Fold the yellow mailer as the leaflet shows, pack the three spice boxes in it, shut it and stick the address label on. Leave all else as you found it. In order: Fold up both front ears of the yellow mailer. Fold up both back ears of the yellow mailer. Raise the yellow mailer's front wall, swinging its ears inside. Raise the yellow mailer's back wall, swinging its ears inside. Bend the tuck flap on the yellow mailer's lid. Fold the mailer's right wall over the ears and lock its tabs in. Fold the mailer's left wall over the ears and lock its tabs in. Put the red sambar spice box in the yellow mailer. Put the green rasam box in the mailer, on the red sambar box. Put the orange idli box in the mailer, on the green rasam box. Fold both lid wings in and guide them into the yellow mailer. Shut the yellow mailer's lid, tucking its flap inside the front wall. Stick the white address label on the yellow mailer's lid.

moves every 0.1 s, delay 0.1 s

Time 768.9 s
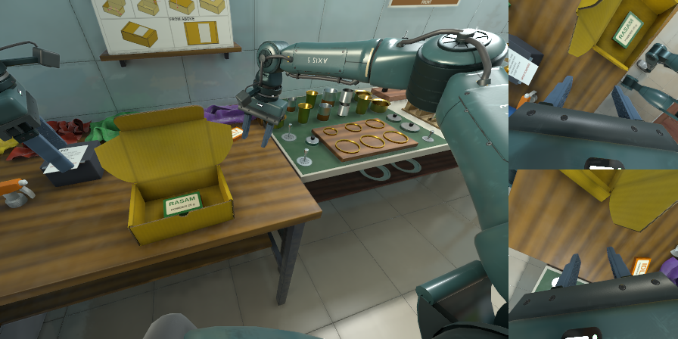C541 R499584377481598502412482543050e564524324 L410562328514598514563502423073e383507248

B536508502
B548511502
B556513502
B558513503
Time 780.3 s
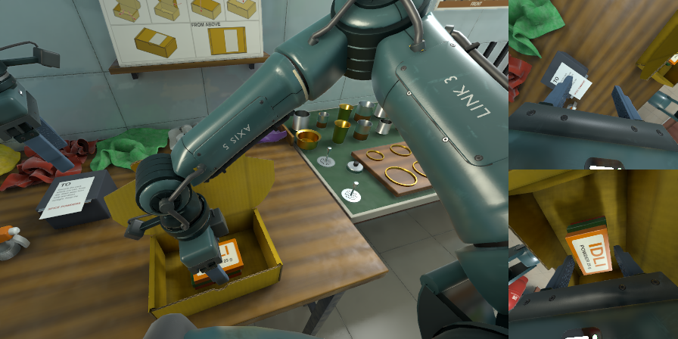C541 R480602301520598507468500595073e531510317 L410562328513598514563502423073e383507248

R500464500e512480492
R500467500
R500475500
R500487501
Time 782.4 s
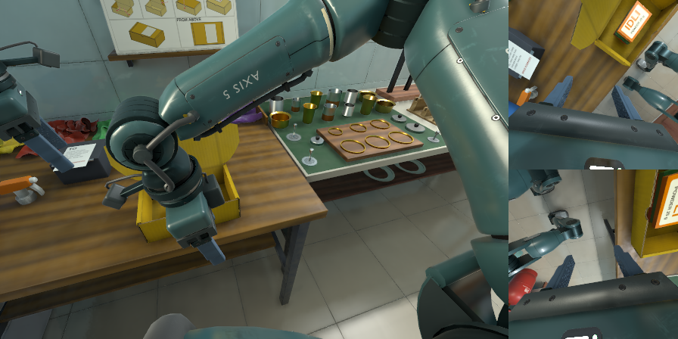C541 R480585301520598507468500595073e537502314 L410562328513598514563503423073e383507248

hold
hold
hold
R502496511500502502477
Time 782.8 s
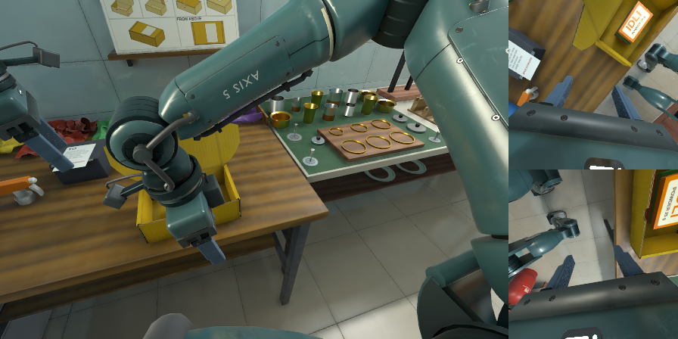C541 R481585301520598507468500595073e537502314 L410562328513598514563502423073e383507248

R505491523500504504500
R507486536499506506500
R508483544499508507500
R509481549499509508500
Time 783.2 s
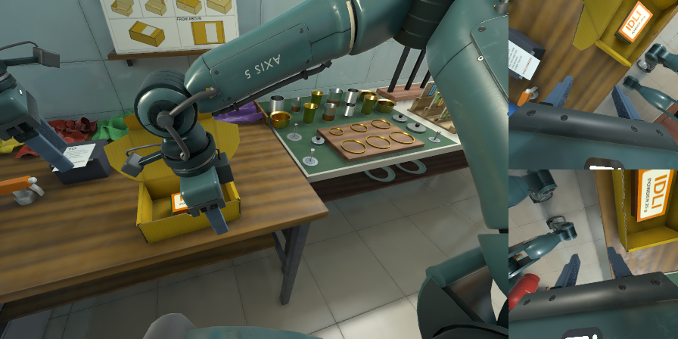C541 R483580312514599505474499597050e544502316 L410562328513598514563502423073e383507248

R510481549499508508500
R510481549499508508500e526504501
R509481549500508508500
R509481549500509508500
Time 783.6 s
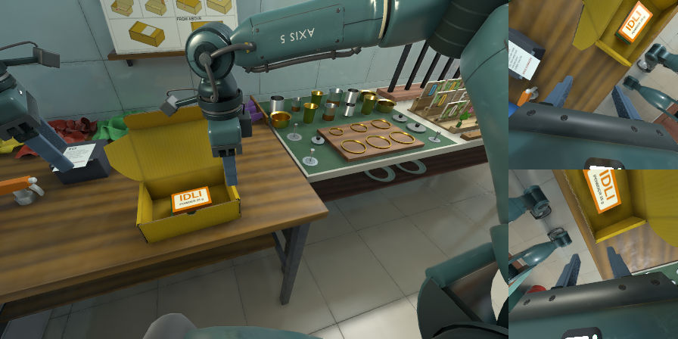C541 R487572333502600502487498599050e558505317 L410562328513598514563502423073e383507248

R509481549500509508500 L501500502500500500477
R509481549500508508500 L504497510499499501500
R507482549500508508500 L509495520498497501500
R499486548500511509500 L513496532499494500500
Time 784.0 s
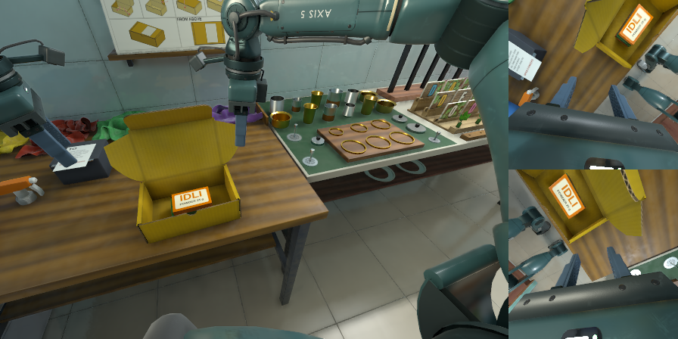C541 R492564354491600502499498600050e563508318 L412561331513598513564502423056e384507250

R490491544499513509500 L515499540500491498500
R483498532500512508500e480506506 L512502535502490496500
R481502520500509506500e482503503 L508503526503491496500
R487502509501505503500e489502502 L503502514
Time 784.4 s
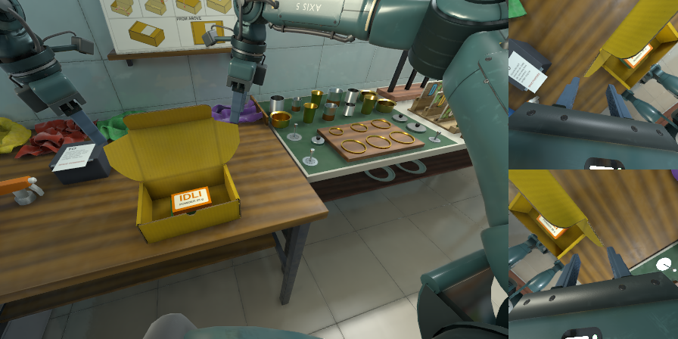C541 R488561370479598503516500599050e558512320 L417561345514598515573500432050e394508262

hold
hold
hold
hold
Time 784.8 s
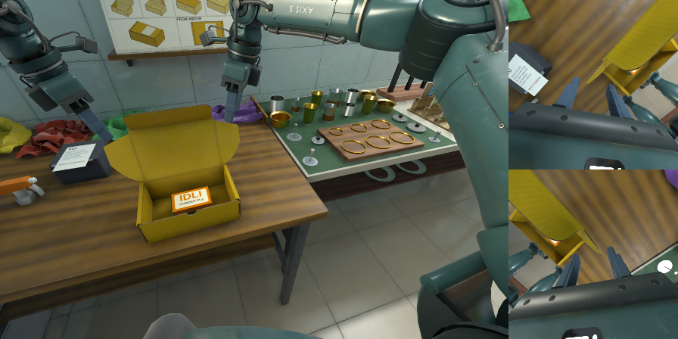C541 R485562371478597504519500598050e555512321 L418561347515597517575500434050e395509265

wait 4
R499500501
hold
hold
hold
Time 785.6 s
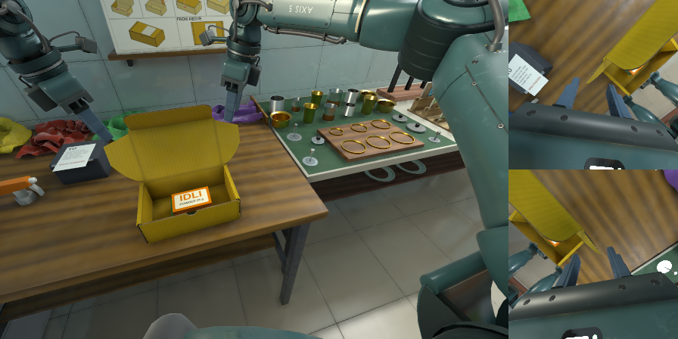C541 R485562372478597504519500598050e555512321 L418561347515597517575500434050e395509265

R499506500 L501506500500499500500
R497512500 L502513501
R496520500 L503520502
R495523501 L503523503
R495522501 L503521504
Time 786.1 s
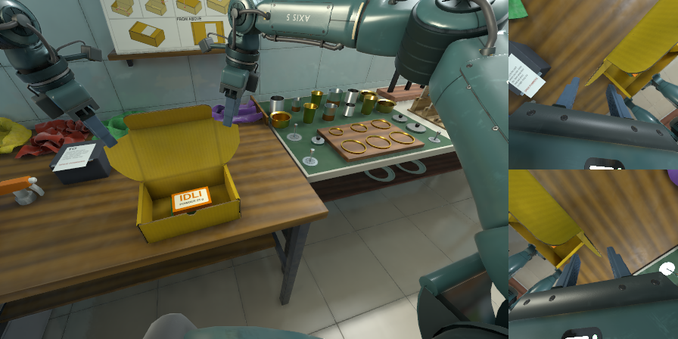C541 R484566372478597504519500598050e555514322 L418566348515597517576500434050e395511265

R497516499 L503516501
R503507492499503500500 L503507492499497500500
R509499485498506499460 L502500483498494499460
R511495484497508499460 L501495481497492499460e494489487
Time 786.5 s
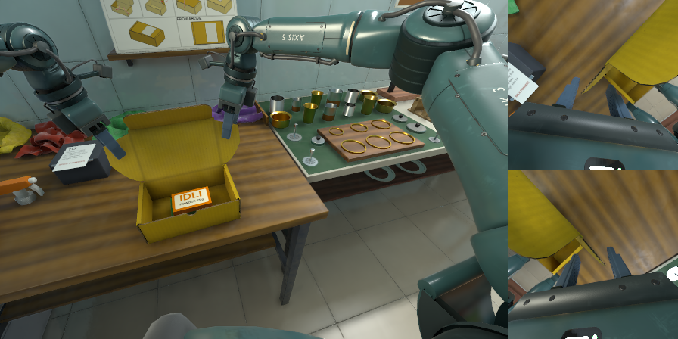C541 R483573371478597504521501598050e555517323 L420573347515598516577499436050e394513266

R509496486496509498460 L502496483496491499460
R505498488494509497460 L504497487494490499462
R501498488494509497500 L507498490493491498500
R498499488494509497500 L509499493494491499500
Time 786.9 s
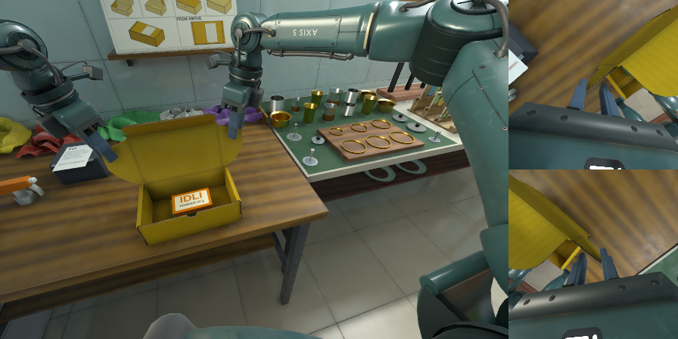C541 R487572365481598501533505594022e559514321 L420571340514598513584495447020e392509262

R496499490495509497500 L509499495495491499500
R498500494 L506499496
L500501499499497500500
hold
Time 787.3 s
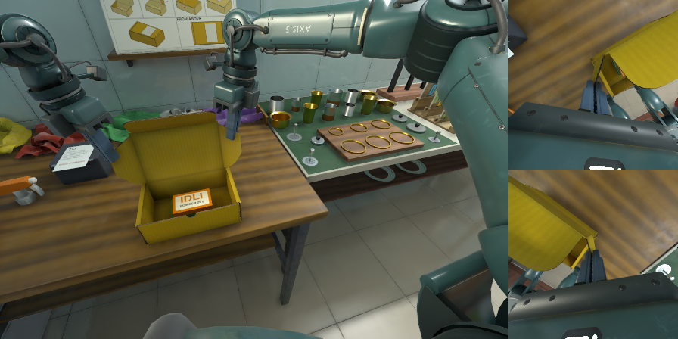C541 R485571360484599496543510590002e557513321 L424570338515599507589490456002e394508263

R502501501500501499500
hold
hold
R502501501501500500509
R501501501501501501500
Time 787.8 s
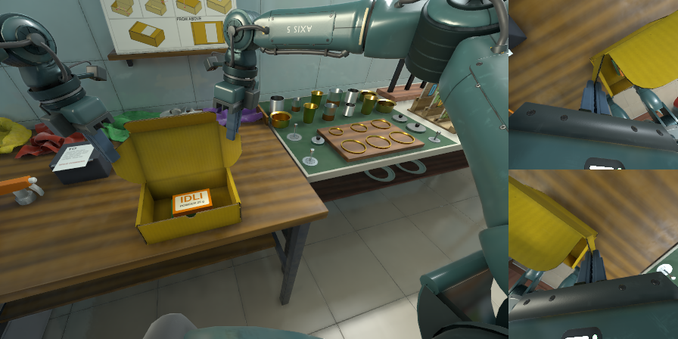C541 R485571360483599496543511589002e557513321 L425570338515599507589489456001e394508263

R501500502503501504500
R500500502504501507500
R501500502505502509509
R500500502505502509500e519499496
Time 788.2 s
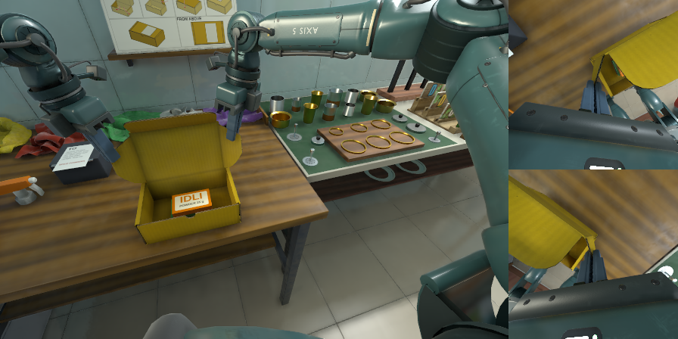C541 R485571360479598499543510590003e561513321 L425570338515599508589490456001e394508263

R501500502503501506500
hold
hold
hold
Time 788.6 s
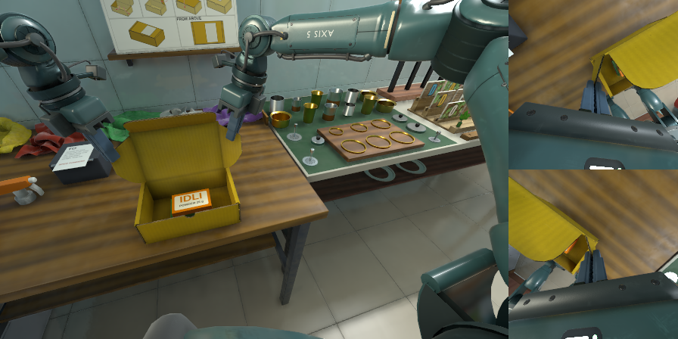C541 R485571360471596503543510590003e565513320 L424570338515599508589490456001e394508263

R500501499501505500490 L498502500500498501500
R498501496501509499500 L500502499500497502500
R497502494501514498500 L502502498500492503500
R497502494501517498500 L504502497500487503500
